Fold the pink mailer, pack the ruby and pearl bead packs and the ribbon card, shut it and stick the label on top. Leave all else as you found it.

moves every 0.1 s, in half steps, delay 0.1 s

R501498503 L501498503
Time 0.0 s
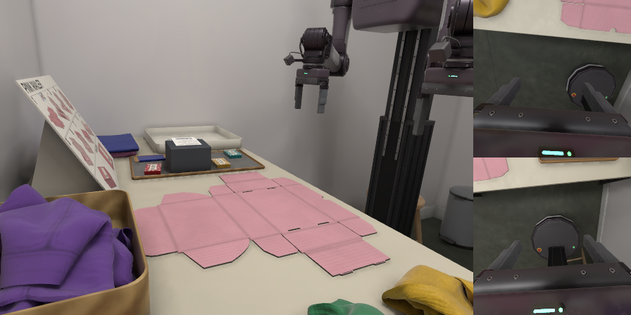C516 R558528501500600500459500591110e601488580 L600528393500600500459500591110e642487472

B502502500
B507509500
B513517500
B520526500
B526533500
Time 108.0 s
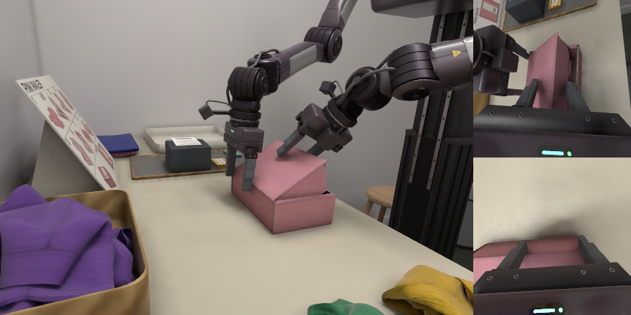C516 R501560414493600497463500593091e559479483 L528547416445575537583545533050e635476361

L498520499498500499500
L502522501498498504500
L504522502497498505500
L505520503497500505500
L504512502496500503500
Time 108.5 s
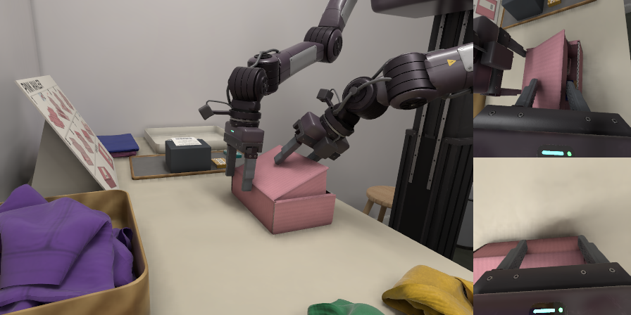C516 R501560414493600497463500593091e559478483 L528551416443574536582547533050e635476362

hold
L500504500
hold
L502504501502500496503
L505498503506500485500
L511492505510498471512
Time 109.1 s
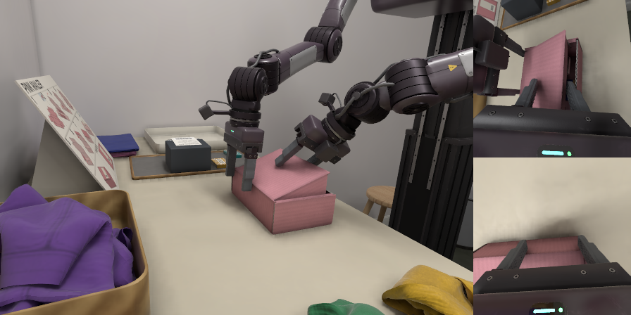C516 R501560414493600497463500593091e559479483 L529552416443574536582547533051e635477362

L514490507512498468500
L516496508512500468503
L518504509511502474500
L518510509508502480500
L516516508506500483500
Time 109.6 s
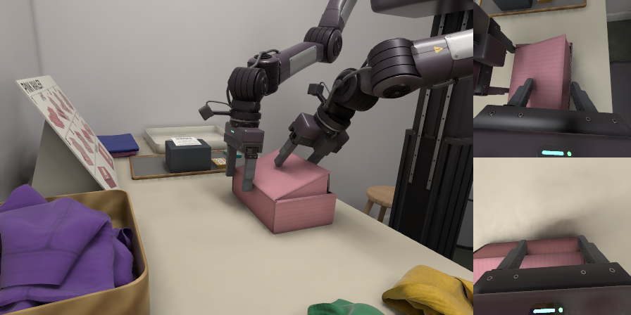C516 R501560414493600498463500593091e559479483 L532551417463582544591521537066e627477363

L512518506506500485500
L511522505506500485500
L507522504505500487500
L504520505503500490500
L505526503
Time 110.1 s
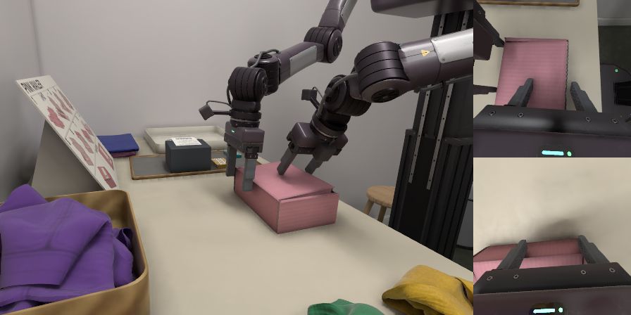C516 R501560414493600498463500593091e559478483 L533554418472583548592509538066e622477365

hold
L507526504
R497500501
hold
L508520502
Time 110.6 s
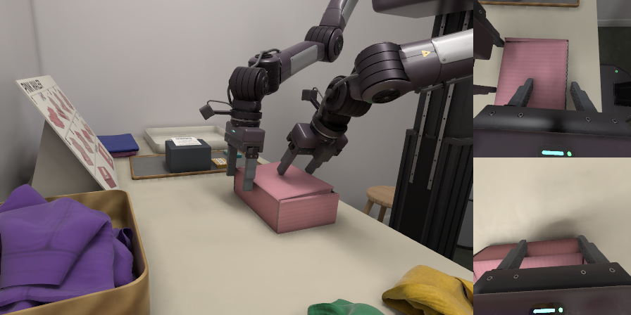C516 R501560414493600497462500593091e559478482 L533554418471583548592510538066e623477365

L512486486
R499492502 L516454465
R498454499 L515452436
R504418502499500502493 L521478412
R530428516497500510500 L522494401
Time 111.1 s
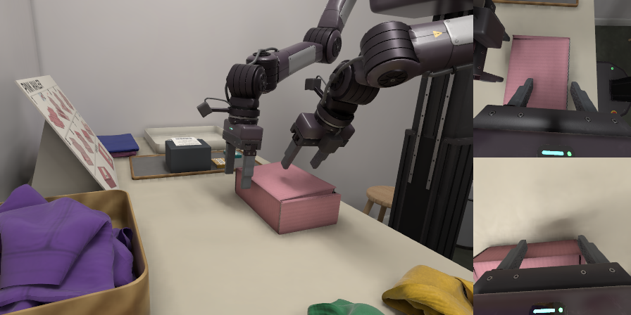C516 R500554414493600497463500593091e561480484 L536548407474584548592507538066e626473357

R561460529494500517500 L517498401
R580486537491500522500 L516504403498502499500
R585498539490498524500 L517512405496500498500
R590506539491498522493 L518534413493498492500
R587508536490498520500e480488600 L519554420489498487500
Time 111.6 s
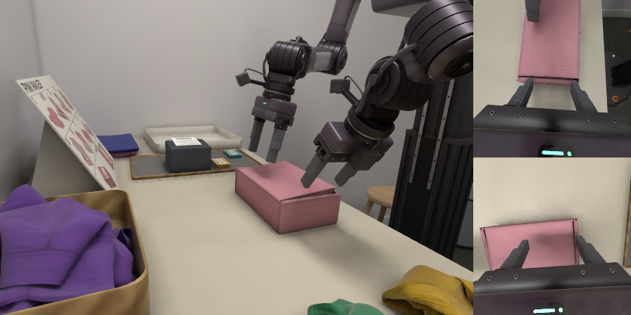C516 R516546420477597491462499593084e571487505 L540549382475584547592507538066e628467351

R555506524494500512493e478488561 L519570433485500486500
R518502509498500504500e492496516 L518574444485498486500
R500500500500500500493 L512546468489498490500
L505514489
R503500504500500500493
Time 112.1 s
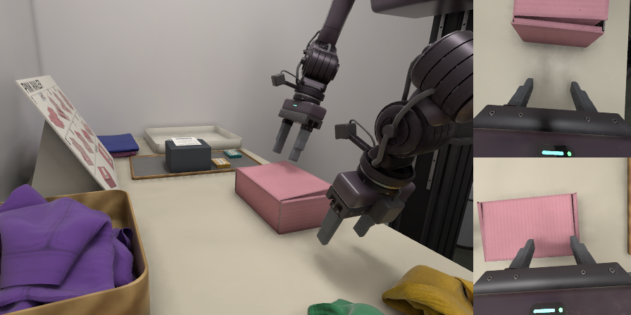C516 R528547425468594487462500592063e568485519 L544565365484591538592500539066e620467351

hold
R503498504500500500493
hold
R500500500500500500493
R499500502
